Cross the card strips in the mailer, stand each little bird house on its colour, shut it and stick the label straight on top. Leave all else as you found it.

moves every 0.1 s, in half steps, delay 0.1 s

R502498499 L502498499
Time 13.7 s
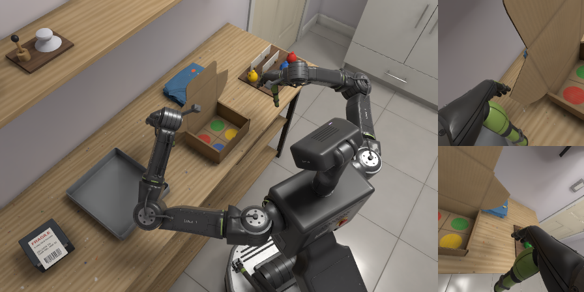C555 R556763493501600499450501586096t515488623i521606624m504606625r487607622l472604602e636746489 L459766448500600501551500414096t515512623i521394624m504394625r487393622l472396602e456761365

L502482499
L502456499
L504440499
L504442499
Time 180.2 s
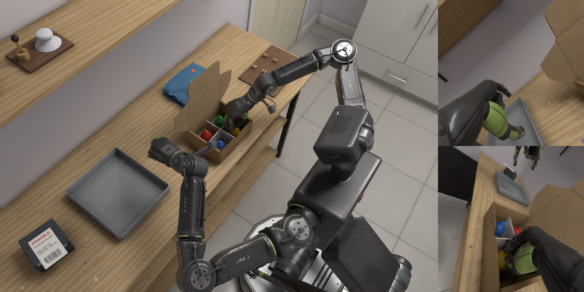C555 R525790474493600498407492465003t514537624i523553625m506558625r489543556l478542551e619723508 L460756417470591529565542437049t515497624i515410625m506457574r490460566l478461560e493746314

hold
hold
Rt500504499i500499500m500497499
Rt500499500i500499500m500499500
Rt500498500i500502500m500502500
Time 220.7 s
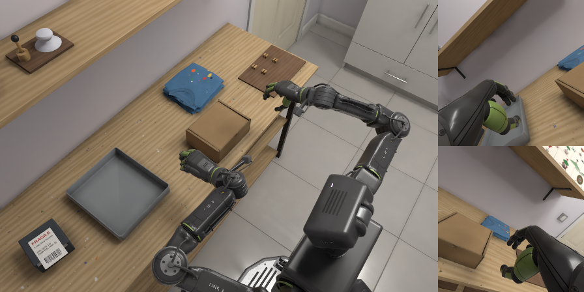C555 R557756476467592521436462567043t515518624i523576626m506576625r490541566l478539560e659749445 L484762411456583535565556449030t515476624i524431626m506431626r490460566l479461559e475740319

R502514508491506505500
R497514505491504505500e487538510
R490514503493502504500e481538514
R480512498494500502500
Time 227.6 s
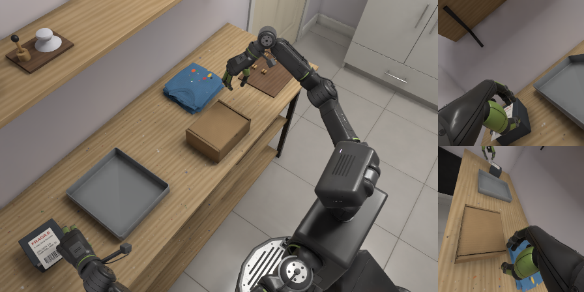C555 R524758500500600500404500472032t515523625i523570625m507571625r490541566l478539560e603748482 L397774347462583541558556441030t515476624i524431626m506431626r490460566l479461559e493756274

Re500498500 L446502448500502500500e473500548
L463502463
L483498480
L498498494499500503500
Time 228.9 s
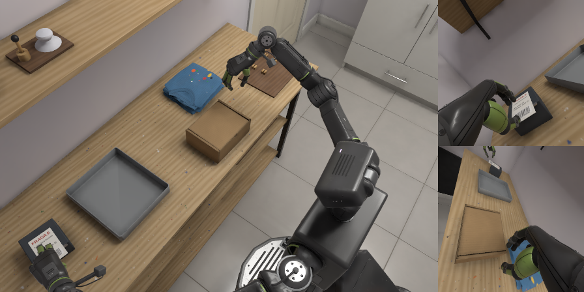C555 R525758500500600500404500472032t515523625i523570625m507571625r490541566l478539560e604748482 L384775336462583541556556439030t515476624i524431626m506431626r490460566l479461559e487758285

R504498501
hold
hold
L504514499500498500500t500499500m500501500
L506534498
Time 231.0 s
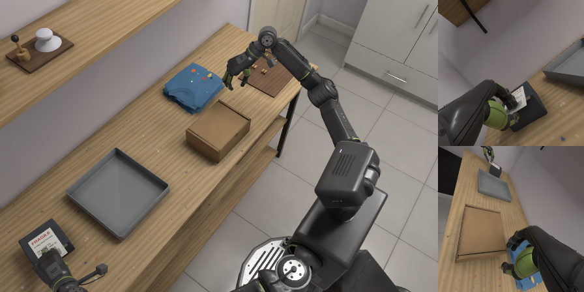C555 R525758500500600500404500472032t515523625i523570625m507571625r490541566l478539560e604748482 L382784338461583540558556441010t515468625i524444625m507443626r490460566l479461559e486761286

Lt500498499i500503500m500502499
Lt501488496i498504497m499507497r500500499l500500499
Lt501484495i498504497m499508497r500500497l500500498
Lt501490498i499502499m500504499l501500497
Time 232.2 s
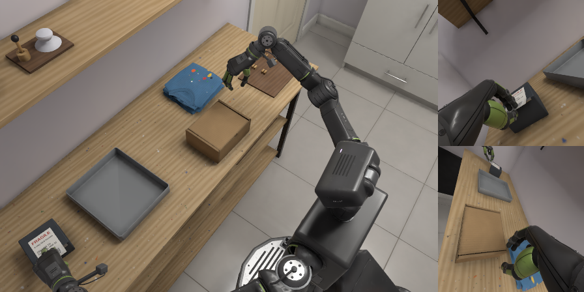C555 R525758500500600500404500472032t515523625i523570625m507571625r490541566l478539560e604748482 L383782338461583541558556441002t515462623i523447625m506445625r490459561l479460555e486761286

L506462494t501489496i499508497m500508496l500500499
L508452493t501490496i498509496m500508496r500499499
L506446498t501489496l500499499
L504434501t501488496i498509497m499507497r499499499
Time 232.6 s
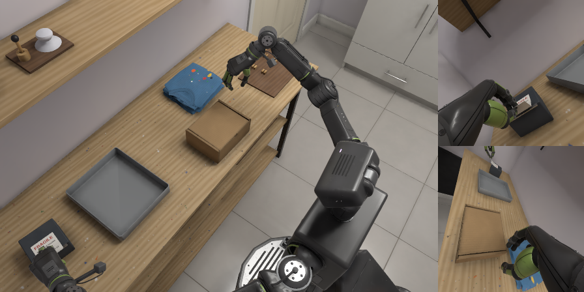C555 R525758500500600500404500472032t515523625i523570625m507571625r490541566l478539560e604748482 L383774337461583540558556441000t515459622i523449624m507448624r490459560l479460554e487758285

L505420503t501487495r499499499l500499499e499460511
L515420508t501485494i498510496m499508496
L527430519t502483493i498510495m499509495r500500499l500500499
L542456541500498500500
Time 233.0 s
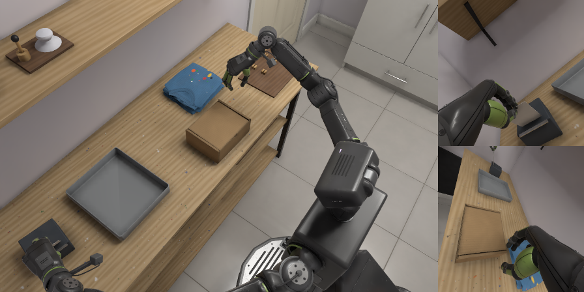C555 R525758500500600500404500472032t515523625i523570625m507571625r490541566l478539560e604748482 L385758338461583540558556440000t515459623i523449625m506449624r490458559l478459553e487751286

L559478561t502481492i498511495m499510495r500500498l501500499
L569490573
L572494578500498500500t502479491i497512495m500511494r500499498l500500499
L573498580e512488484
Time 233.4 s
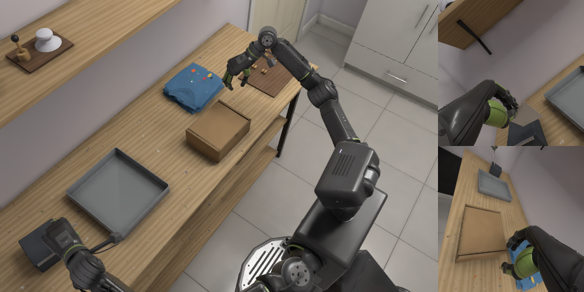C555 R525758500500600500404500472032t515523625i523570625m507571625r490541566l478539560e604748482 L398754352461583540558556441000t515459623i524450624m506449625r490458557l479459552e490749279

L575498579
L575496579502498499500
L572496578t502478490i494510495m496512493l501499499
L572498578500498500500
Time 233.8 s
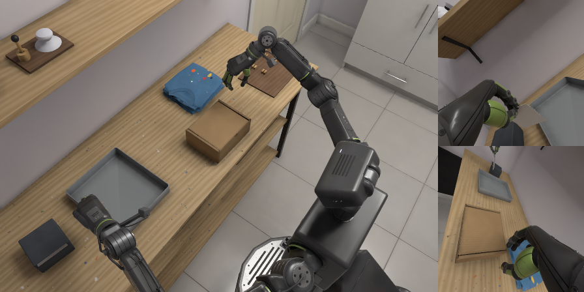C555 R525758500500600500404500472032t515523625i523570625m507571625r490541566l478539560e604748482 L414754369460583539559556442000t516460623i526451624m509449625r490457556l478459552e492747277

L572498578
L572496578e487480531
L572496578502498499500i498512494
L572496578
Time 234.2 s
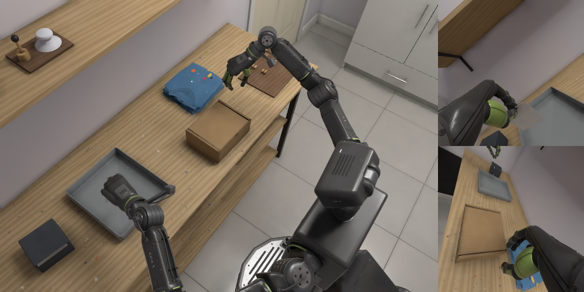C555 R525758500500600500404500472032t515523625i523570625m507571625r490541566l478539560e604748482 L430754386460583539560556442000t515459623i521450625m508449624r490457556l478458551e490744282

L572498578500498500500
L572498578
L572496578e483476566
L572498578e487472571
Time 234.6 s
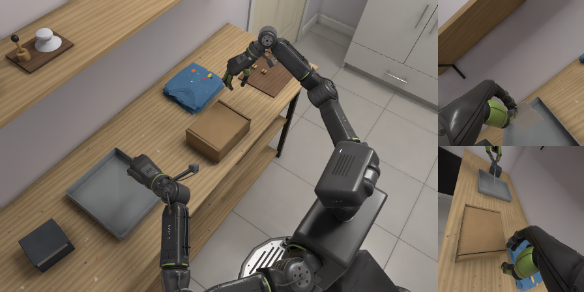C555 R525758500500600500404500472032t515523625i523570625m507571625r490541566l478539560e604748482 L446754404459583538560556443000t515459623i520450624m508450624r490457556l478458551e486741293

L572498578500498500500e489474579
L572498576e492480588
L572496576502498499500e496482589
L572498576e504478593
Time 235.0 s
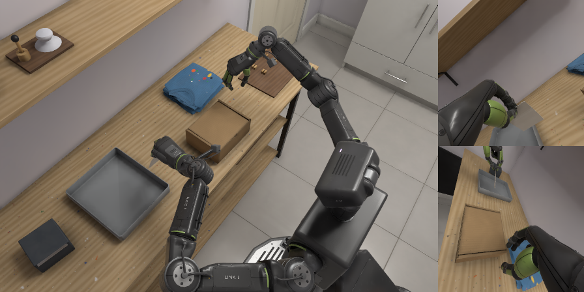C555 R525758500500600500404500472032t515523625i523570625m507571625r490541566l478539560e604748482 L462754421459583538561556444000t515459623i520450624m508450624r490457556l478458551e483735310

L572498576e511478595
L572496576500498500500e518480597
L572496576e524484597
L572498576e530488597
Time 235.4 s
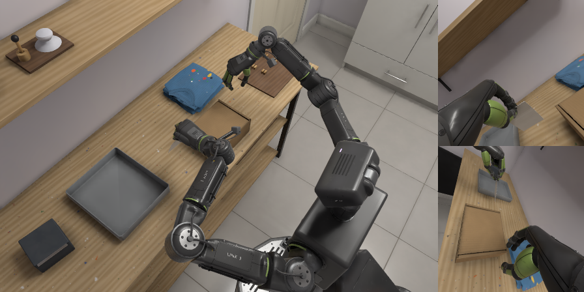C555 R525758500500600500404500472032t515523625i523570625m507571625r490541566l478539560e604748482 L478754439459583537562556445000t515459623i520450624m508450624r490457556l478458551e485731331

L572498576e536492596
L569498575501498502500e542496594
L569498575e549496591
L569498573e556496587
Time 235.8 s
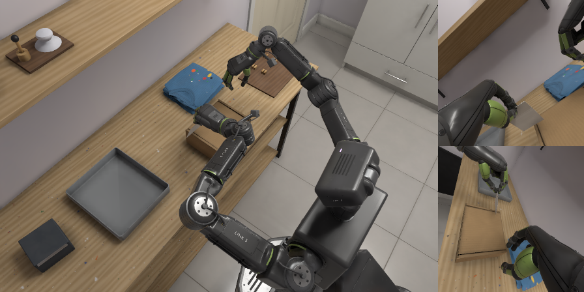C555 R525758500500600500404500472032t515523625i523570625m507571625r490541566l478539560e604748482 L494754456458583537562556445000t515459623i520450624m508450624r490457556l478458551e494728352

L565496568i499513494m497512493
L555496554502498499500
L539498536
L518498517i501516492m500508496
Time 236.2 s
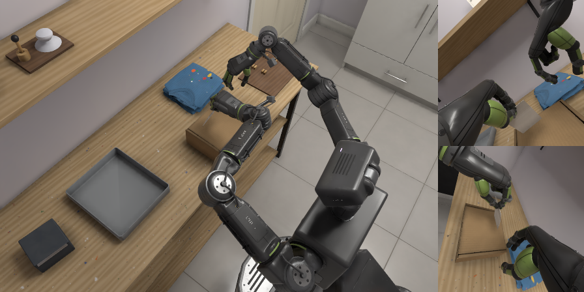C555 R525758500500600500404500472032t515523625i523570625m507571625r490541566l478539560e604748482 L507754470458583536563556446000t514459623i518449625m504451624r490457556l478458551e506728369

L505498503t503478490i501517491m501506496
hold
Li499512494m500509494
Li498508496m500511493
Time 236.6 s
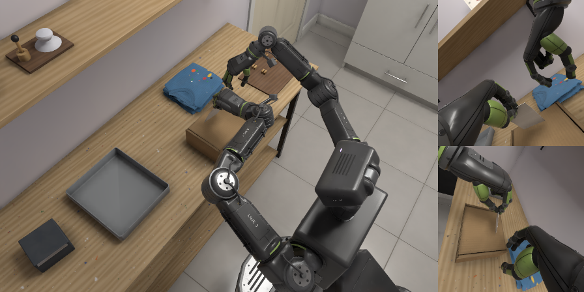C555 R525758500500600500404500472032t515523625i523570625m507571625r490541566l478539560e604748482 L508754472458583537563556446000t515460623i523451624m506448625r490457556l478458551e508729372

Li498507497
L499498496
L496498493t501479491m496514492
hold
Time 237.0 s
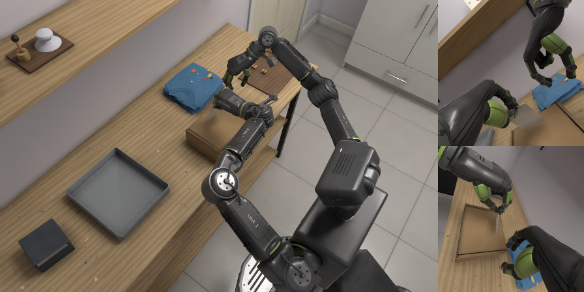C555 R525758500500600500404500472032t515523625i523570625m507571625r490541566l478539560e604748482 L508754472458583537563556446000t515459623i525450624m509449624r490457556l478458551e508729372

hold
Lt502479491m498512493
hold
L498498501500498500500m499511494
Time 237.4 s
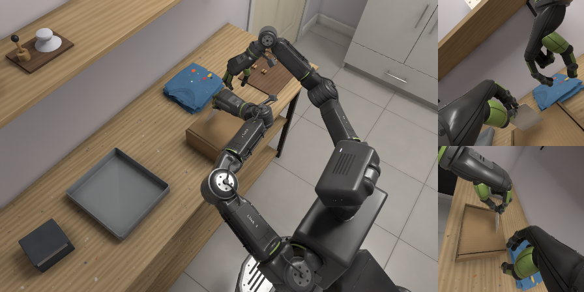C555 R525758500500600500404500472032t515523625i523570625m507571625r490541566l478539560e604748482 L508754472458583537563556446000t515459623i525450625m505449624r490457556l478458551e507729371

L493502511502492499500i496509496m501509495
L490506516501488497500
L490506516501488497500
L491504511502492499500i497512494m499512493
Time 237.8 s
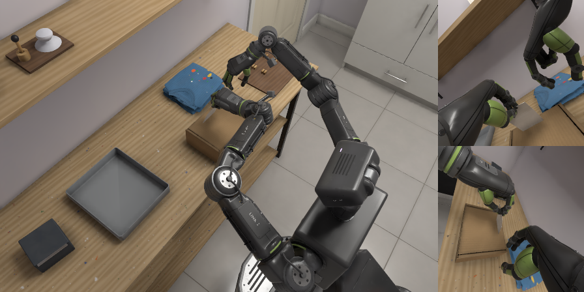C555 R525758500500600500404500472032t515523625i523570625m507571625r490541566l478539560e604748482 L506756474457583534567555451000t515459623i523449625m507449625r490457556l478458551e510730374

hold
L499498498
Lt504479491m503507496
hold
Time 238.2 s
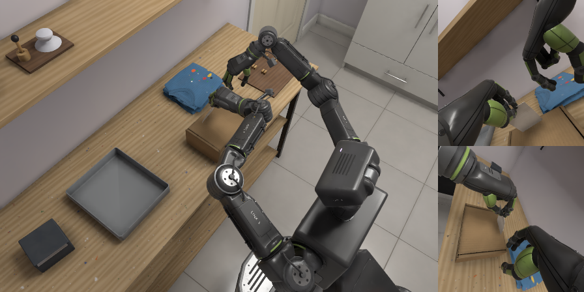C555 R525758500500600500404500472032t515523625i523570625m507571625r490541566l478539560e604748482 L505756476456583534568556453000t514459623i523449625m502450624r490457556l478458551e512731376

L501500497
L503504497500506500500t502480491m500511494
L506510494500510500500m499512493
L514516485
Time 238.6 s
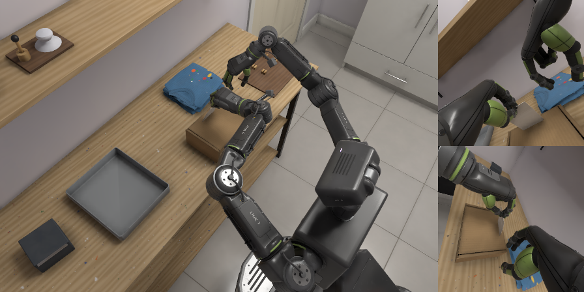C555 R525758500500600500404500472032t515523625i523570625m507571625r490541566l478539560e604748482 L506757476457583535567556451000t515459623i523449625m506448625r490457556l478458551e511732376

L523520478
L524520478
R495500491 L523522480e490526501
R476512478 L521526481e489538505
